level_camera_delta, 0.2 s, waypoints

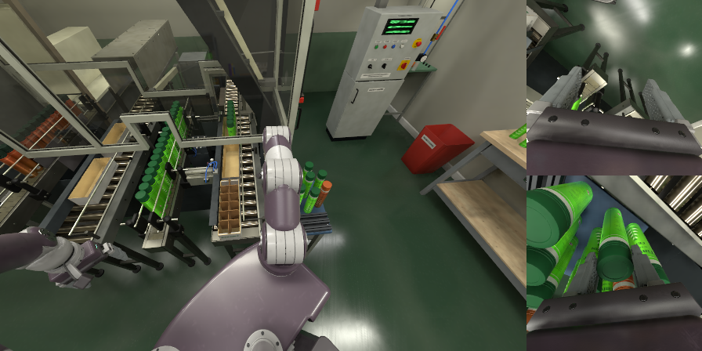R 56 821 611, 7 99 9, -78 0 63, 51. L -483 598 105, 0 100 0, -71 0 -71, 94. Base. Head -45 52. Camera 1039, 0 79 61, 100 0 0

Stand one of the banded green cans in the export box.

R500485501500500500490 L500500500500500500500 B500500500
